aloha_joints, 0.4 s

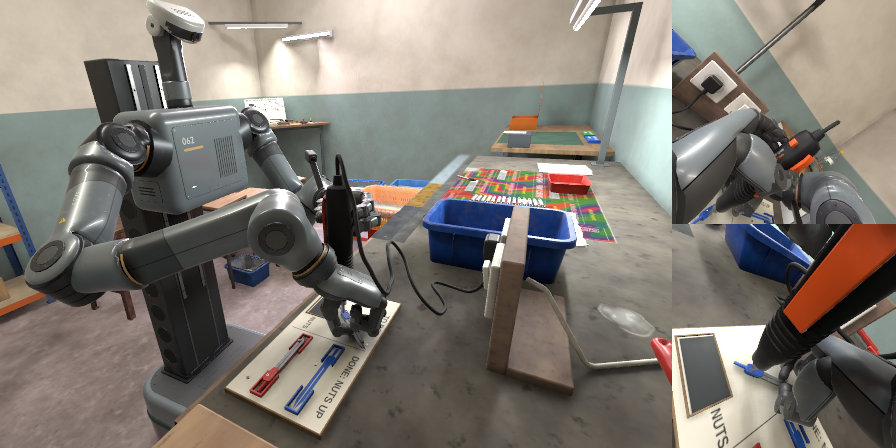R joints 32 51 -22 98 62 -70 -2, 644 -266 12, -1 -1 -100, 84 54 -2, 0, tips 17 34 108, 24 53 109, 6 45 63, -13 39 58. L joints 35 3 -45 90 -15 -22 132, 599 -224 186, 14 -99 4, -99 -14 -2, 37, tips 17 -22 124, 26 -75 125, 6 -75 124, -13 -38 60. Torso joints 501. Base. Camera 816 -664 370, -42 83 -37, 90 43 -5
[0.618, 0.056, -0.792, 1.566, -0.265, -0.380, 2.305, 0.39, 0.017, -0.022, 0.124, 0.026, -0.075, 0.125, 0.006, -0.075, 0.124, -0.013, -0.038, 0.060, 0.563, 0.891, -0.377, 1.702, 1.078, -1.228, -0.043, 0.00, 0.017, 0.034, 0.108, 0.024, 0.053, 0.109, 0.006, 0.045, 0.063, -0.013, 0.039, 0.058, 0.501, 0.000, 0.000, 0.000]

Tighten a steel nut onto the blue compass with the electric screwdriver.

[0.618, 0.056, -0.792, 1.567, -0.265, -0.380, 2.306, 0.23, 0.022, -0.057, 0.111, 0.024, -0.057, 0.120, 0.006, -0.058, 0.119, -0.013, -0.038, 0.059, 0.562, 0.890, -0.377, 1.702, 1.077, -1.227, -0.043, 0.00, 0.018, 0.042, 0.104, 0.024, 0.046, 0.104, 0.006, 0.045, 0.063, -0.013, 0.040, 0.058, 0.501, 0.000, 0.000, 0.000]
